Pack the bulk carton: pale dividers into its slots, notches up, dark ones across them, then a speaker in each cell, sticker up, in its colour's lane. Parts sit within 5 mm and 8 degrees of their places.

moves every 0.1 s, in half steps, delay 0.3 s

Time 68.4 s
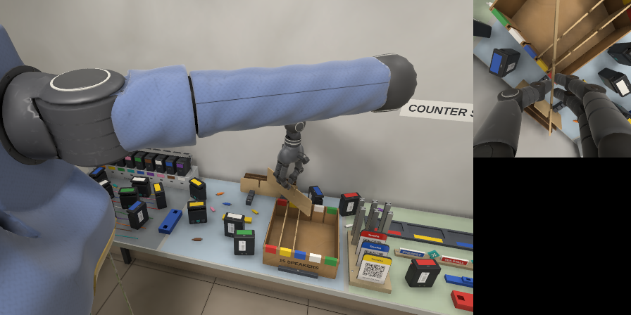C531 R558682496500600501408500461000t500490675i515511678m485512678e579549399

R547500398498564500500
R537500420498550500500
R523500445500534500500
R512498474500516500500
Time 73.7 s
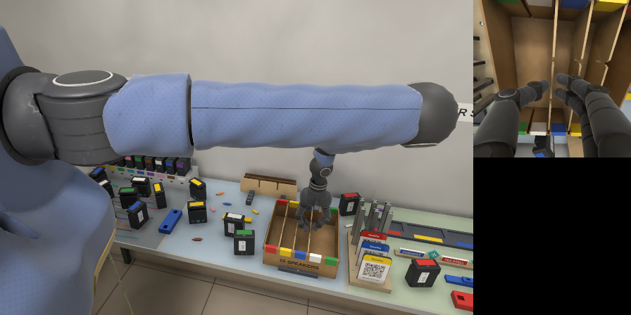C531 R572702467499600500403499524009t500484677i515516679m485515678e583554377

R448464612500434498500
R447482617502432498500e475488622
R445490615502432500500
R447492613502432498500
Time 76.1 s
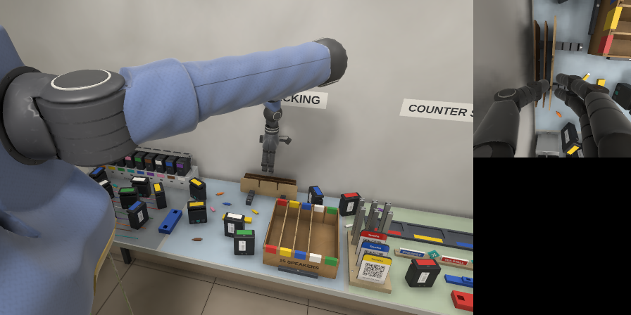C531 R540689543500600500473500404010t500483677i515516679m485515678e556548448

R497564496e480536528
R498568500500500500500
R496556499
R497536496
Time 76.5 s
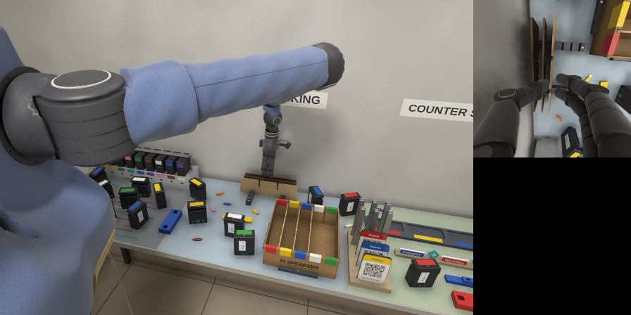C531 R540695542500600500473500404010t500483677i515516679m485515678e555551449

R497520496
R497516496
R498510498t500497501
Rt500496502
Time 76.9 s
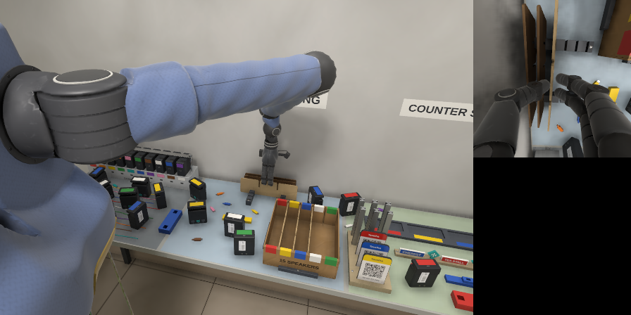C531 R540707542500600500473500404008t500486676i515516679m485515678e552557453

Rt500494502
hold
Rt500499502i500495500m500495500
Rt500501502i500494500
Rt500502502i500494500m500494500
Rt500498501m500499500
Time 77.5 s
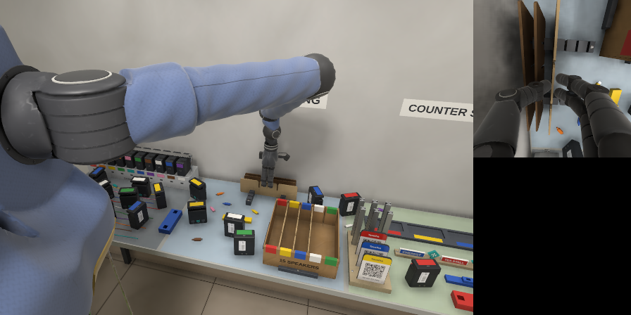C531 R540709542500600500473500404006t500487675i515516679m485515678e552558453

Rt500501499i500496498m500496498
Rt500505497i500493497m500494497
R498496500t500508496i500492496m500492496
R498480500
R498462498t500508497
R497444496
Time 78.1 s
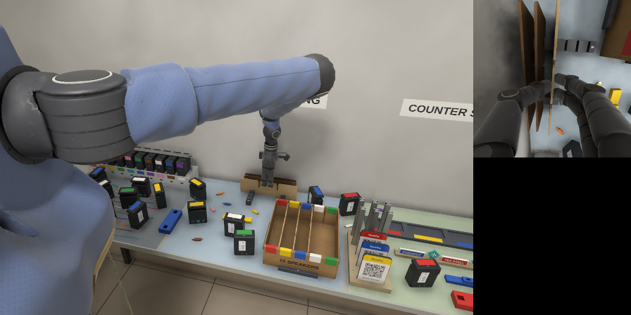C531 R540709542500600500473500404000t500489676i515511679m485511678e552559453

R500430490500504500500
R513414471500514500500
R526408449498526500500e541460446
R541422424498542500500e550468424
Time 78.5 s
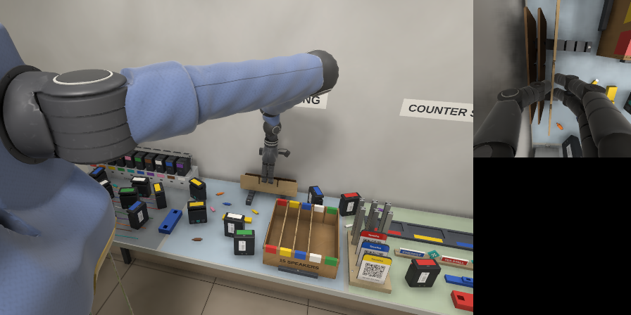C531 R540701542500600500472500404000t500489676i515511678m485511678e555553449

R553444406498552500500
R559470394498558500500
R558486392498560500500
R558496390498560500500
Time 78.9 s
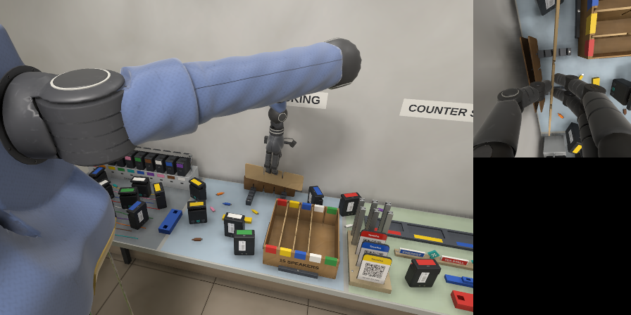C531 R548684530500600501450501413000t500489676i515511678m485511678e567546430

R558498392498560500500
R560500390498560500500e533510397
R560500390498560500500e527508400
R558500392498560500500e519514397
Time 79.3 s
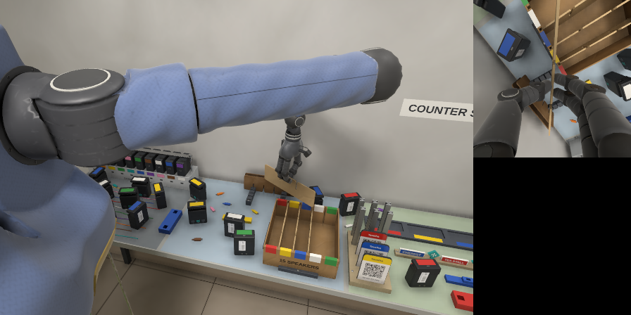C531 R561681506500600501417500444000t500489676i515511678m485511678e577549405

R558502392500560500500e518514393
R556502393500558500500
R552498402498554500500
R541500422498542500500
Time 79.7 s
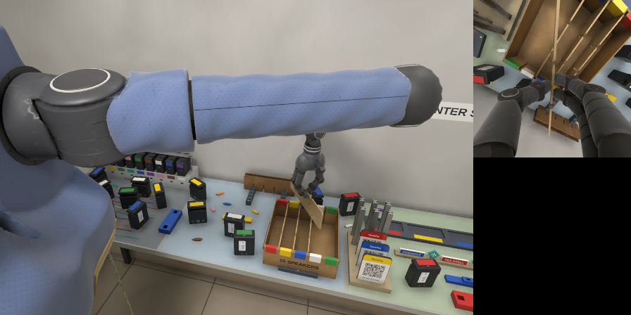C531 R572682485500600500402500481000t500489676i515511678m485511678e581550387

R528498449500528500500
R512498474500516500500
hold
hold
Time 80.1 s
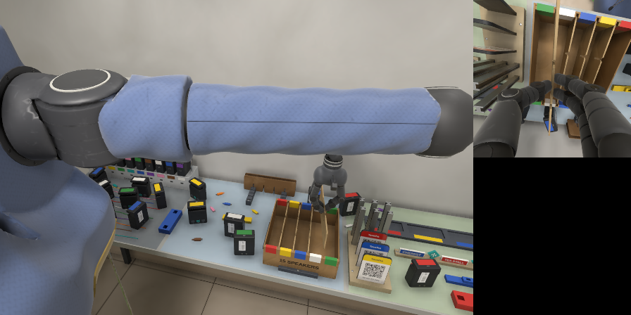C531 R584683463500600500403500523000t500489676i515511678m485511678e583553363

hold
R497506496
R497516496504500501500
R497522496
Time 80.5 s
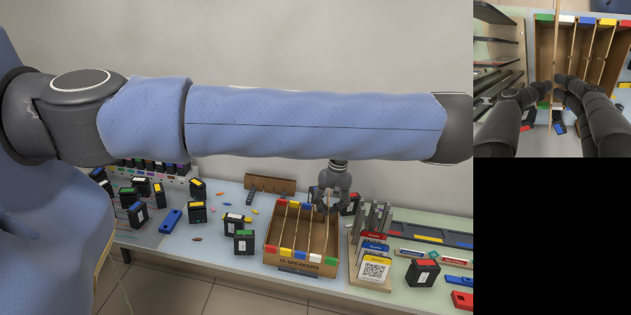C531 R585683461500600500404500528000t500489676i515511678m485511678e583553362

R497522496504500499500
R495514495
R495508493500500500500
R497512496498500500500
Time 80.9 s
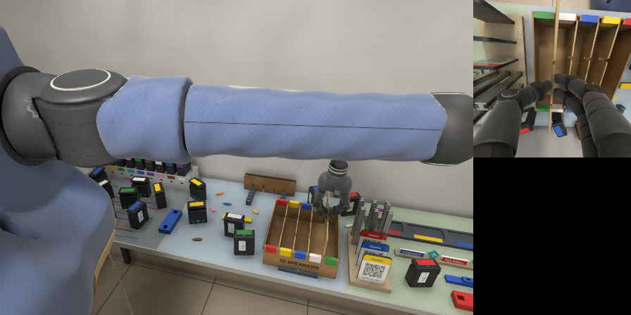C531 R585687461499600502404499528000t500489676i515511678m485511678e583553361

R498518502496500501500
R498512502
R498502500498500500500
hold
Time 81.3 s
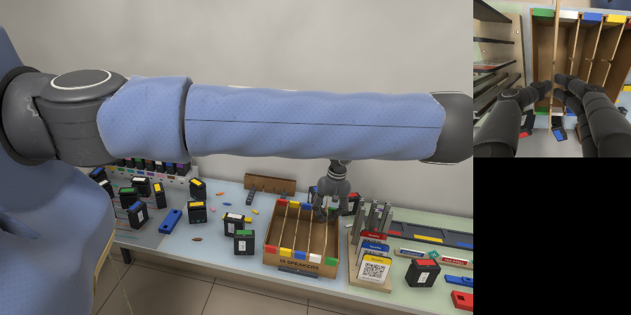C531 R585691461499600501404499528000t500489676i515511678m485511678e583553365

hold
hold
R498520498
R498546500t500509496m500494498
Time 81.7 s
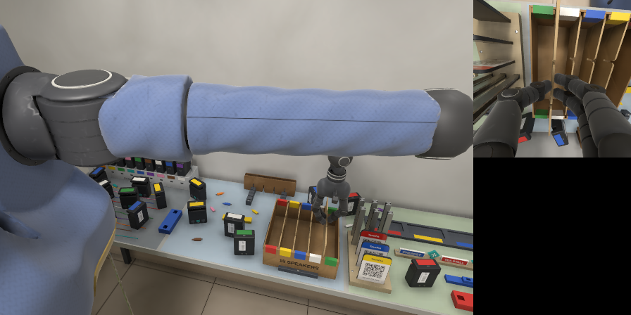C531 R585693461499600500404499528000t500489676i515511678m485511678e583553366

R498562500
R498562500
R497546496
R497526496
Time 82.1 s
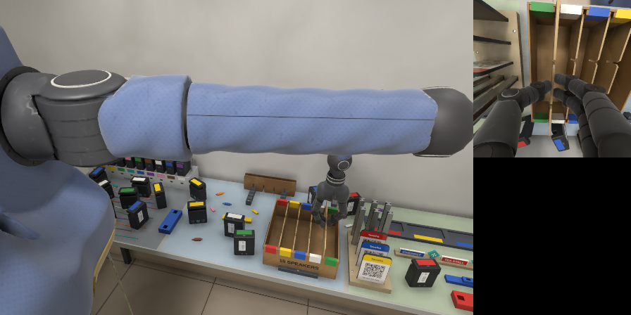C531 R585700461499600500404499528000t500489676i515511678m485511678e583554371

R497510496
hold
hold
hold
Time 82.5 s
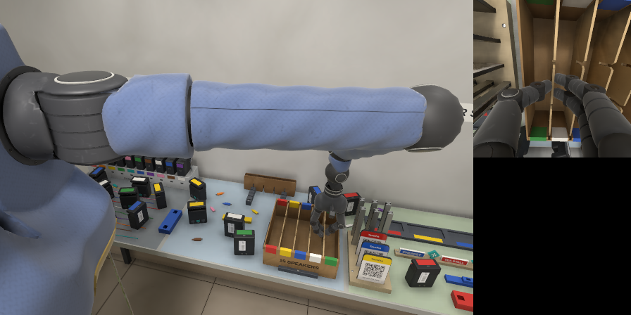C531 R586709461499600500404499528000t500490675i515511678m485512678e583555375

Rt500504498i500496499m500496499
Rt500499500i500500501m500499500
Rt500498500i500502500m500502500
Rt500497500i500503500m500503500
Rt500497500i500504499m500504500
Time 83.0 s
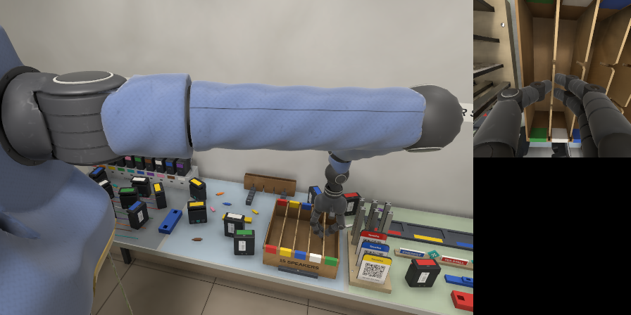C531 R585709461499600500404499528000t500489675i515512679m485512678e583555375

hold
Rt500498500
Rt500498501
R498484498t500498501
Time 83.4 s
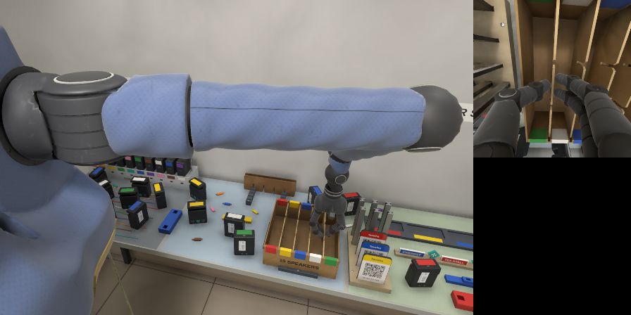C531 R586710461499600500404499528007t500485676i515515678m485515678e583555375

R496462501500498500500
R487440517502488500500t500499500
R474422539506476499500
R460424564508464497500
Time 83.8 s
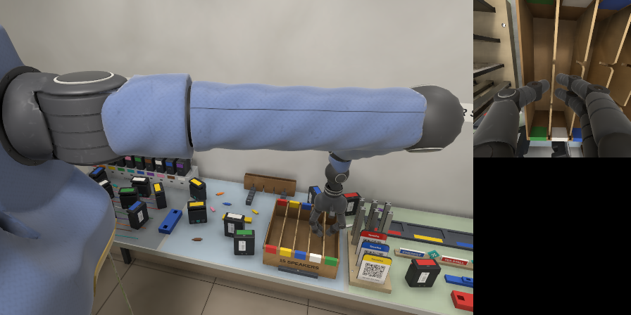C531 R585706462499600500404499527010t500483677i515516678m485516678e583555373

R448442586507452495500
R440464600509444492500
R439482604509442492500
R437490604510442490500
